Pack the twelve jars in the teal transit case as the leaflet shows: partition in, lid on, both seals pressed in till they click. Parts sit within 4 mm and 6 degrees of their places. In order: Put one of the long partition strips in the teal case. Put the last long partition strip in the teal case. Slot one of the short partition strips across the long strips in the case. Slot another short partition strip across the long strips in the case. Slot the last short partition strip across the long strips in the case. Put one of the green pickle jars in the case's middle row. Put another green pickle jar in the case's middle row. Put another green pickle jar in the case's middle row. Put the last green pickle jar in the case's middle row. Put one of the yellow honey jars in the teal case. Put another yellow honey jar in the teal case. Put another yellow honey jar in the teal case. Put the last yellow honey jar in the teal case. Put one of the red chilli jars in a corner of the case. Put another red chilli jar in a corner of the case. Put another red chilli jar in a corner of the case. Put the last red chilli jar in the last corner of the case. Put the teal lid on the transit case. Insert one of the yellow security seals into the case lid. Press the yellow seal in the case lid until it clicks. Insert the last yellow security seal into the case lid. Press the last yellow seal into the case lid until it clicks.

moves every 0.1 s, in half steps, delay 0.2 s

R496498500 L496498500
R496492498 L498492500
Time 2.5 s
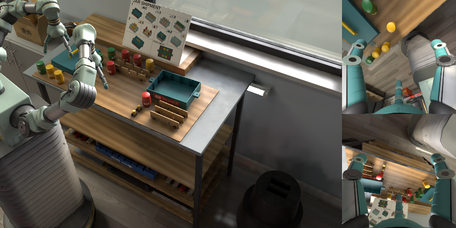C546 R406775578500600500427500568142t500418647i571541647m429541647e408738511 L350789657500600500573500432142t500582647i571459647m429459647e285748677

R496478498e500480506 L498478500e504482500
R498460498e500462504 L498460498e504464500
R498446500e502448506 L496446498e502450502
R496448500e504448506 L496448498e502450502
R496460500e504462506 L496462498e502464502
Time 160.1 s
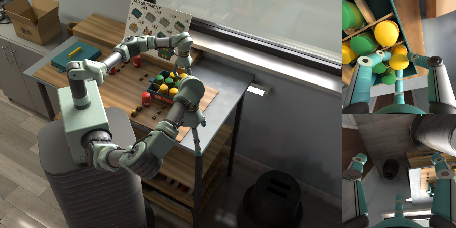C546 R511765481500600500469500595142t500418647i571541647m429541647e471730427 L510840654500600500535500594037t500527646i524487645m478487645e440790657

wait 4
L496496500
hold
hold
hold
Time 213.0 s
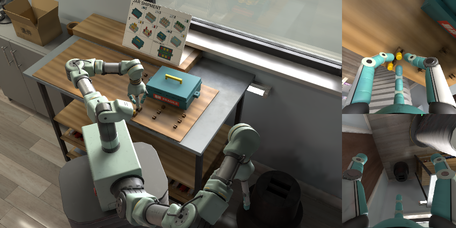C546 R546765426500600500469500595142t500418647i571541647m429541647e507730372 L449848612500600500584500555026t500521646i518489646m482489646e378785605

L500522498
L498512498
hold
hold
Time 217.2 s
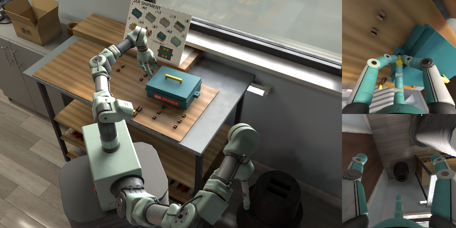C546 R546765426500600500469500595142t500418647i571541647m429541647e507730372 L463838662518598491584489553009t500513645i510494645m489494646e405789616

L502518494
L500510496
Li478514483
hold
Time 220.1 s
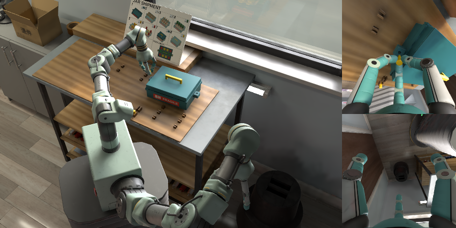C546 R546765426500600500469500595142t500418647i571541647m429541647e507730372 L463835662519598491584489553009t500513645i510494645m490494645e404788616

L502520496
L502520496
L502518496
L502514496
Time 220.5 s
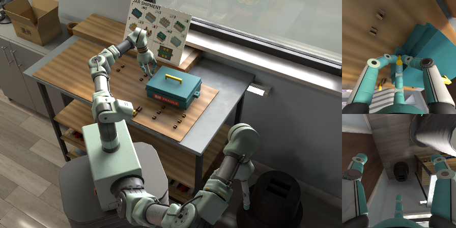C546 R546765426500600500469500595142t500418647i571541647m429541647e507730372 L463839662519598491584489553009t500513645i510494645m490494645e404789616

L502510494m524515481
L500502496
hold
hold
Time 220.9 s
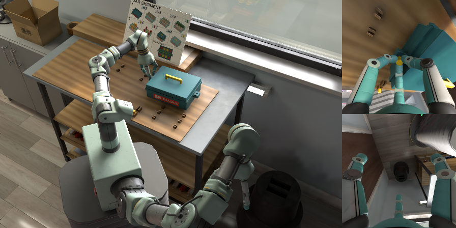C546 R546765426500600500469500595142t500418647i571541647m429541647e507730372 L464841661518598491584489553009t500513645i510494645m489494645e404789616

L498496498t500485492i482512487m519512487
Lt500495497i493504496m507504496
L496496500t500501500i501500500m499500500
L494494500t500502500i502499500m498499500
L496486500t500503500i502499500m498499500
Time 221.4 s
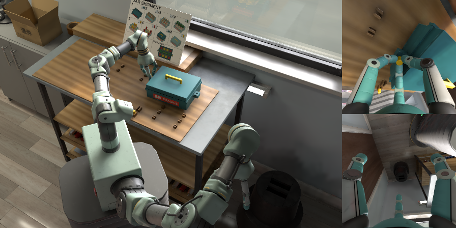C546 R546765426500600500469500595142t500418647i571541647m429541647e507730372 L464841661519598491584489553011t500514645i511494645m489494646e404789616

L498476496t500503500i503498500m497498500
L504472492t500505500i505497500m494496500
L509476489t500504501i505497501m495497501
L509484489
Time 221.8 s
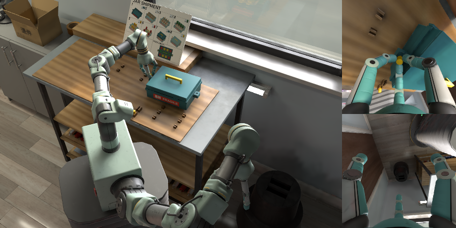C546 R546765426500600500469500595142t500418647i571541647m429541647e507730372 L463839662519598491584489553018t500518646i514492646m486492646e404788616

Li502498501m498499501
Lt500501500
Li501499500
hold
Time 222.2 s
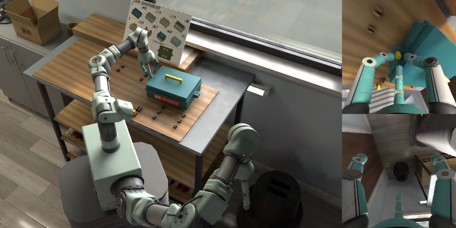C546 R546765426500600500469500595142t500418647i571541647m429541647e507730372 L465837661519598491584489553028t500522646i519489647m481489647e405788616

Lt500496500i496502500m504502500
hold
L500498496t500496500i496503500m505503500
L500500496t500496500i496503500m505503500
L500502496t500496500i496503500m505503500
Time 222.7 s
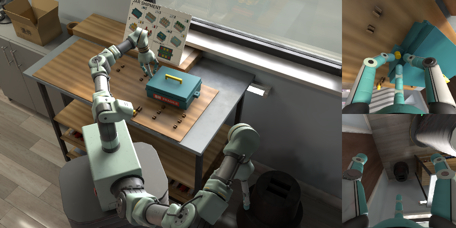C546 R546765426500600500469500595142t500418647i571541647m429541647e507730372 L465837661519598491584489553020t500518646i515491647m485491647e405788616

L500500498t500496500i495503500m505503500
L500500498t500496501i495503500m505503500
L502500496t500496501i495503500m505503500
L502500496t500495500i495503500m505503500
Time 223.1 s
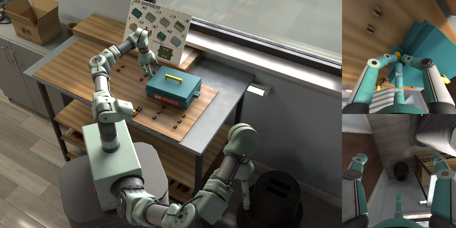C546 R546765426500600500469500595142t500418647i571541647m429541647e507730372 L465838661519598491584489553008t500513647i510494647m491495647e405789616

L502500496t500494499i495503499m505503499
L500502496t500494499
L500512496t500496498i494503497m507503496
L500522496t500496498m507504496
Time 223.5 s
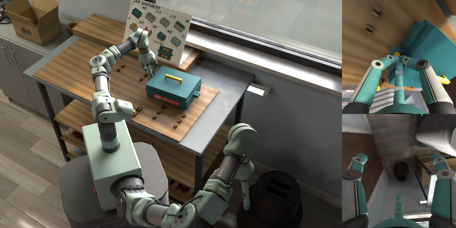C546 R546765426500600500469500595142t500418647i571541647m429541647e507730372 L465838660519598491584489553000t500508647i507496647m493497648e405789616

L500530498i494503497m507504496
L502534498498502500500
hold
L506526498t500491495i492503497m513505493
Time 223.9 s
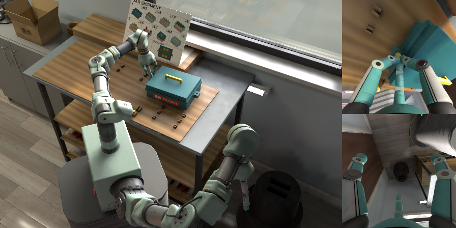C546 R546765425500600500469500595142t500418647i571541647m429541647e507730373 L464840660519598491584488554000t500509647i504499644m493498647e404789616

L506514498t500490495i491504497m514506493
L506500498t500489495i490504496m515506492
L506492498t500489494i489505495m516507491
L504488498t500488494i487506494m517508490
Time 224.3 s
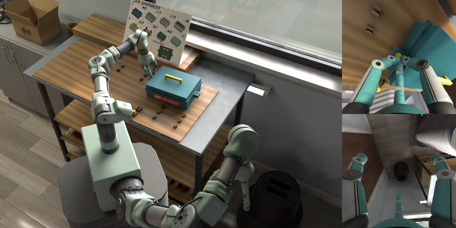C546 R546765426500600500469500595142t500418647i571541647m429541647e507730373 L465839660519598491584489553000t500509647i504499645m494498648e405789616

L502488498t500488494i486508492m517509489
Lt500487493i485508491m518510488
Lt500486492i484509489m519510486
Lt500485491i483509488m520510485
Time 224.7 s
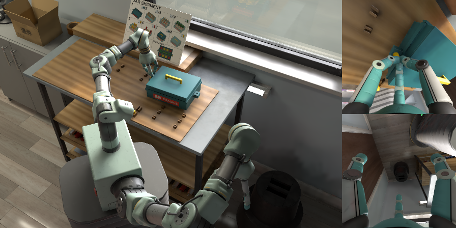C546 R546765426500600500469500595142t500418647i571541647m429541647e507730372 L466838661519598490584489553000t500508647i505498646m494498648e406789616

Li482510487m521511485
Lt500487493i484508490m519509488
Lt500494497i493504496m510505494
Lt500497498i497502498m506503496
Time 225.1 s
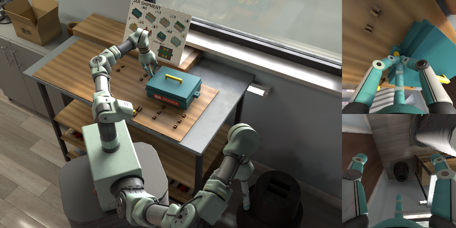C546 R546765426500600500469500595142t500418647i571541647m429541647e507730372 L466838660519598490584489553000t500508647i504498646m494498648e406789616

Lt500497498i497502498m506503496
Li497502498m506503496
hold
L498498498m505503497
hold
Li497502498
L498498498498500498500t500498498i499501498m504502497
L494496498496500492500t500504499i505497500m497498499
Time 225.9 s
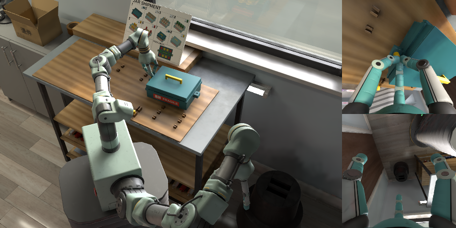C546 R546765426500600500469500595142t500418647i571541647m429541647e507730372 L465838661519598490584489553000t500509647i506498646m493498647e406789616

L490496501493500488500t500511500i512493501m489493500
L486496503493500484500t500512500i513492501m487492500
L488500503495500486500
L492506500t500503500m495497500
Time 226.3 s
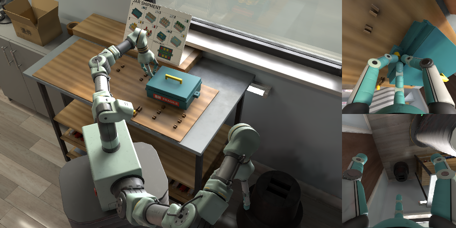C546 R546765426500600500469500595142t500418647i571541647m429541647e507730372 L465838661524596487584486553019t500519647i515493646m485493647e404788616

L496514498i501499500
L498520498m500499500
L500518496
L498510498t500499500m501500500
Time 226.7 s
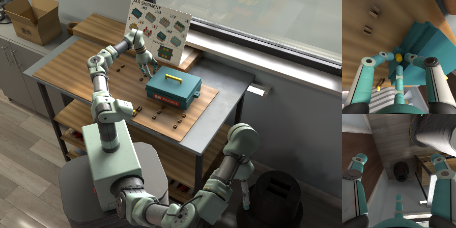C546 R546765426500600500469500595142t500418647i571541647m429541647e507730372 L464841661528595486583484553028t500522647i519490646m481489647e403788615

Li499500500m501500500
hold
hold
L500498496t500496500i497501500m504502500
L502498496t500495500i492504500m505503500
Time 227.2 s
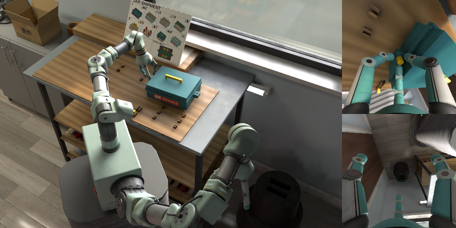C546 R546765426500600500469500595142t500418647i571541647m429541647e507730372 L464842661528595486583484553026t500521647i519490646m482489647e402788615

Lt500495500i496502500m505503500
L504496496t500495500i496502500m505503500
Lt500499500i499500500m501501499
L502496496t500498498i496502498m504503497
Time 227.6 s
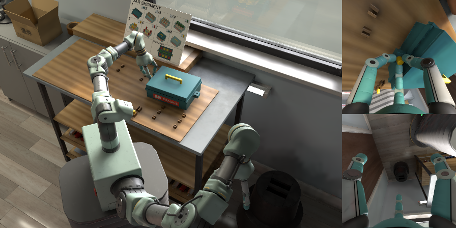C546 R546765426500600500469500595142t500418647i571541647m429541647e507730372 L464842661528595486583484553015t500516647i514492646m486492647e403788615

L502494496
L500492496t500497499i495503498m505504498
L500490496
L500490496
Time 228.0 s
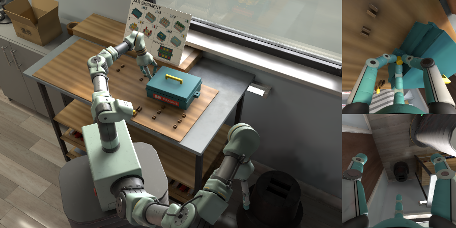C546 R546765426500600500469500595142t500418647i571541647m429541647e507730372 L464842661527595486583484553014t500515646i513493646m487492646e403789615

L500490496t500497498m505505497
Lt500496498i496503498m505506497
Li495503498
Lt500497499
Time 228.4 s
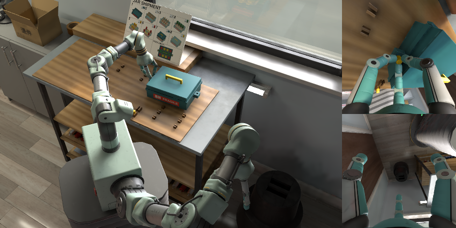C546 R546765426500600500469500595142t500418647i571541647m429541647e507730372 L465842661528595486583484553012t500514646i512493646m488492647e403788615

Li494503497
Lt500498500i496502498m503504498
L498494498t500499499i498501499m501501499
L496496498t500501500i501500500m499499500
L496494498t500502500i502499500m498499500
L496494498t500504500i503498500m497498500
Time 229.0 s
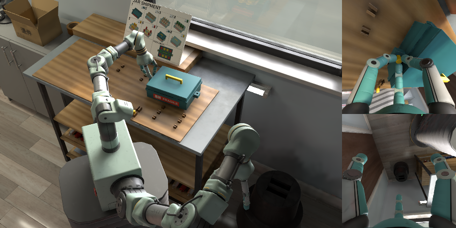C546 R546765426500600500469500595142t500418647i571541647m429541647e507730372 L465841661528595486583484553013t500514646i513493647m487492647e403788615

L496484498t500505500i504498500m496498500
L496476498t500504500i505497500m496498500
L496466494
L495460486t500502501i502499500
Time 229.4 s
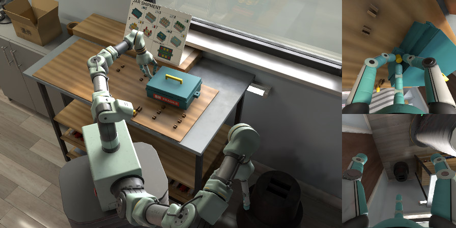C546 R546765426500600500469500595142t500418647i571541647m429541647e507730372 L464840661528595486583484554023t500519646i517491647m483490647e403788615

L485456459500500502500m499500500
L474456427502502506500t500501500
L462464396507504510500e412470471
L454474377509506513500e408472464
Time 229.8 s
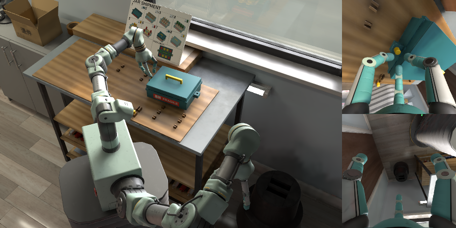C546 R546765426500600500469500595142t500418647i571541647m429541647e507730372 L462833656527595486583485553026t500521647i519489647m482489647e398785614

L452484365511506517500e416480463
L452492365511508519500
L454500365511508519500
L454508367509508519500
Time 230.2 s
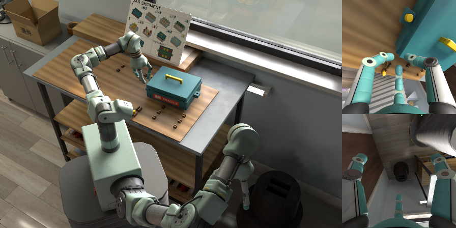C546 R546765426500600500469500595142t500418647i571541647m429541647e507730372 L454830635517598492586489549027t500521646i519489647m482489647e382781607

L454520369509506519500
L454536375509506519500
L462558394507506516500
L471576418505504512500e488508495
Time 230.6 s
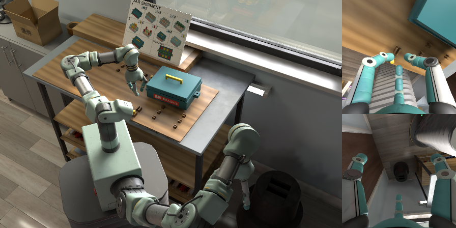C546 R546765426500600500469500595142t500418647i571541647m429541647e507730373 L446834610504600499589497545027t500521646i519489647m482489647e374778602

L483572451e496512500
L490558475e504516504
L496530492
hold
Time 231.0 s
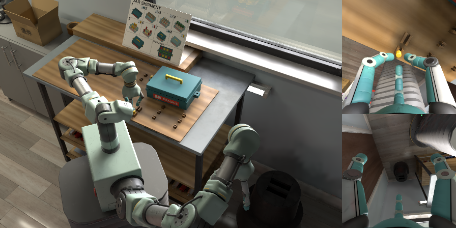C546 R546765426500600500469500595142t500418647i571541647m429541647e507730373 L443845602500600501590499544027t500521646i519489647m482489647e372779601

hold
L498498498
hold
hold
L500496500
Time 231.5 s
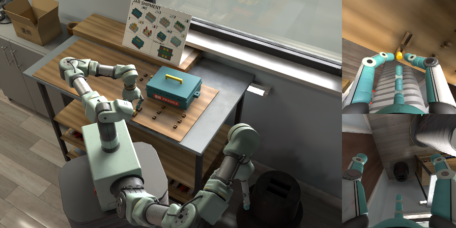C546 R546765426500600500469500595142t500418647i571541647m429541647e507730372 L443847602500600500590500544027t500521646i519489647m482489647e372780601

L500498500
L500510498500502500500
L500522498
L500528498
L500522500
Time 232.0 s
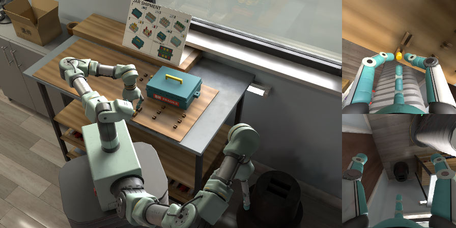C546 R546765426500600500469500595142t500418647i571541647m429541647e507730372 L443848602500600500590500543027t500521646i519489647m482489647e373780602

L498514498
hold
hold
hold
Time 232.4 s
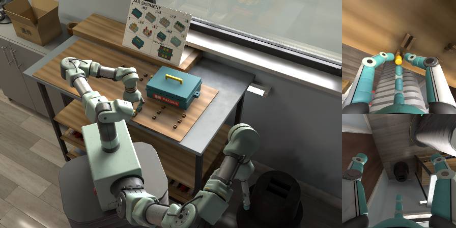C546 R546765426500600500469500595142t500418647i571541647m429541647e507730372 L443853602500600500590500543027t500521646i519489647m482489647e374780602

Lt500496500i496502500m504503500
Li495503500m505503500
Lt500496500m505503500
Lt500496501i495503500m505503500
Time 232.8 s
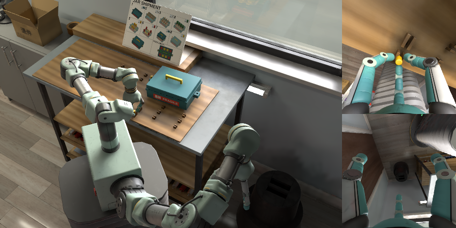C546 R546765426500600500469500595142t500418647i571541647m429541647e507730372 L443853602500600500590500543020t500518646i516491647m484491647e373780602

Lt500496501i496502500
Lt500499500i498501499m502501499
Lt500494497i491505495m509505495
Lt500489493i485508490m515509490
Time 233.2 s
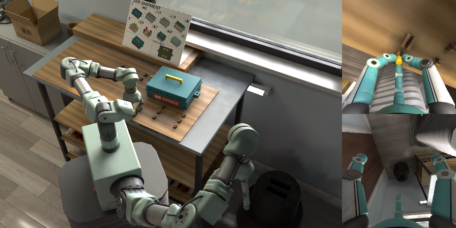C546 R546765426500600500469500595142t500418647i571541647m429541647e507730372 L443852602500600500590500543013t500515647i513493647m488493647e373780602

L498494498i485508491m515508491
L498482498t500489494i485508491m515508491
L500464498t500486493i482511488m519510488
L504434500t500484491i479512486m521512485
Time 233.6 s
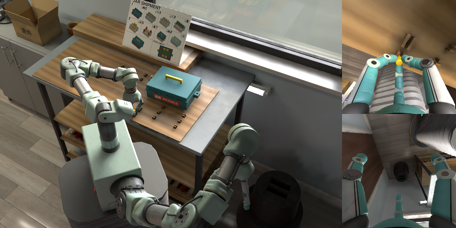C546 R546765426500600500469500595142t500418647i571541647m429541647e507730372 L443852602500600500590500543010t500514646i511494646m489494646e373780602

L512408501500502500500
L535390510500512502500
L559388514502524506500e577504545
L590404523502534508500e620522565
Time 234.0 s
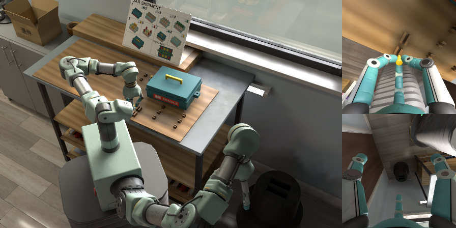C546 R546765426500600500469500595142t500418647i571541647m429541647e507730372 L445839603500600501591499542009t500513645i511494646m490494646e374778602

L612428527503540510500e655548571
L628456532503542510500
L634478534503544510500
L638492532501544510500
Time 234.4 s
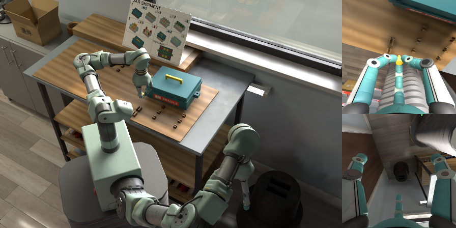C546 R546765426500600500469500595142t500418647i571541647m429541647e507730373 L462825608496600503598504521009t500513645i511494646m490494646e397784614

Re502500502 L640494530501544510500e665516516
Re502500502 L640496530503544510500e652480503
L638494534503544510500e644458491
L636496536503542510500e639448482
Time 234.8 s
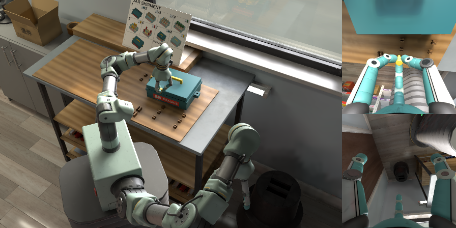C546 R546765426500600500469500595142t500418647i571541647m429541647e507730372 L486824614490599504599510495009t500513645i511494646m490494646e426789618

L636500536501542510500e639444472
L636506536503542510500e640444459
L634512536501542510500e647454447
L624528535500536508500e641472439
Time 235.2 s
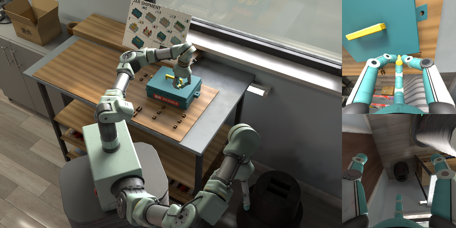C546 R546765426500600500469500595142t500418647i571541647m429541647e507730372 L509824620485599506594517471009t500513645i511494646m490494646e449780614

L608544530500526506500
L573552520502516502500
L539548510
L510532505
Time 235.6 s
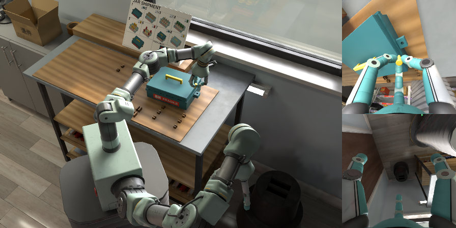C546 R546765426500600500469500595142t500418647i571541647m429541647e507730372 L529830625481598509587521455009t500513645i511494646m490494646e471777604

hold
hold
Li478512485
hold
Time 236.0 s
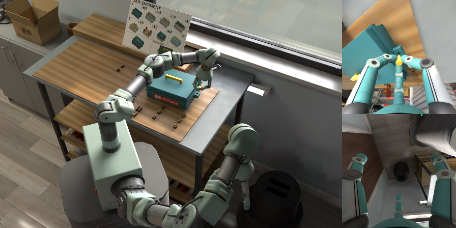C546 R546765426500600500469500595142t500418647i571541647m429541647e507730372 L530835626482598510586521454009t500513645i511494646m490494646e472780604

hold
L496502498
L492504498
L490512499
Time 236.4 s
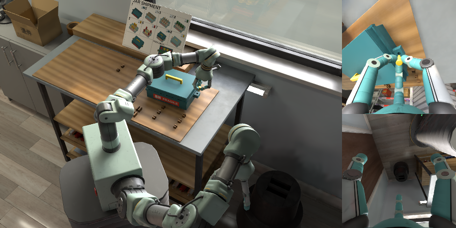C546 R546765426500600500469500595142t500418647i571541647m429541647e507730372 L531835626482598510586521454009t500513645i511494646m490494646e472780604

L490516499
L492522500
L494522500
L494522500
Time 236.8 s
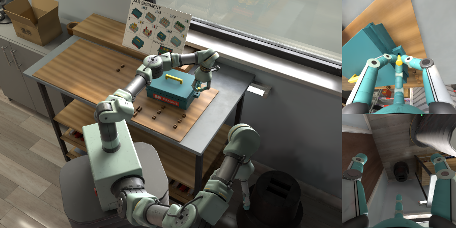C546 R546765426500600500469500595142t500418647i571541647m429541647e507730372 L529838626482598510586521454009t500513645i511494646m490494646e471782605

L494518500
L494510500
hold
hold
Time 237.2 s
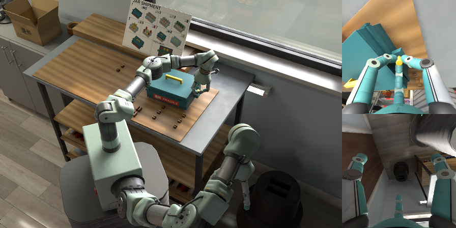C546 R546765426500600500469500595142t500418647i571541647m429541647e507730372 L529841627482598510586521454009t500513645i511494646m490494645e470784605

hold
hold
hold
L496498502
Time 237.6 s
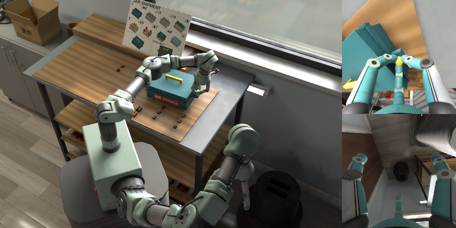C546 R546765426500600500469500595142t500418647i571541647m429541647e507730372 L529842627482598510586521454009t500514645i511494646m490494645e470784605

hold
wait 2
L496500500t500492496i489506494m511507494
L498500500t500500499i499500500m501500500
Lt500501500i501499500m499499500
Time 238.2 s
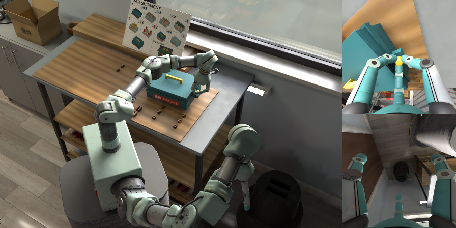C546 R546765426500600500469500595142t500418647i571541647m429541647e507730372 L529842627482598510586521454010t500514646i511494646m489494646e470784605

L500496498t500502500i502499500m498498500
L500486496t500503500i503498499m497498499
L498476496t500505500i505497500m495497500
L494470498i505497500m495497500
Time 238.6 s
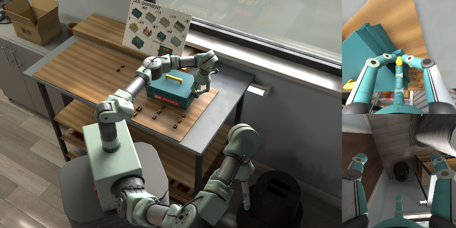C546 R546765426500600500469500595142t500418647i571541647m429541647e507730372 L529842627482598510586521454016t500517646i514493646m487493646e470784605

L490472501m496497501
L490480501t500501501m498498501
hold
L496496498
